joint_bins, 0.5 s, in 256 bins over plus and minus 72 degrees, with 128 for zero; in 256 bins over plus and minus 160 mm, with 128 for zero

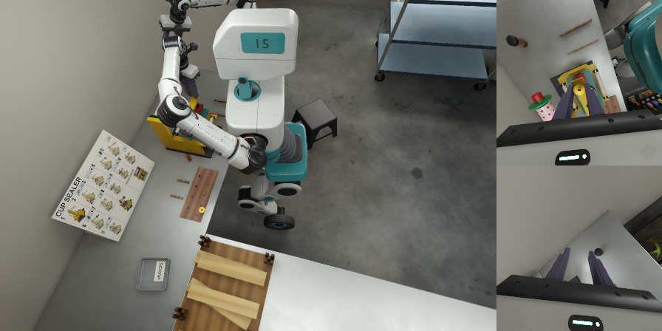R joints -24 110 51 108 -81 82 -86, 484 -382 311, 50 -1 -86, -75 -49 -44, 46. L joints 131 -8 -97 77 -48 89 145, 339 -118 274, 0 1 -100, -89 45 0, 27. Torso joints 252. Base. Camera -50 710 1209, 11 -45 -89, -99 -6 -9

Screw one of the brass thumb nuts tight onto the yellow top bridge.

128 128 128 128 128 128 128 92 126 128 126 131 127 125 129 0 128 128 128 128
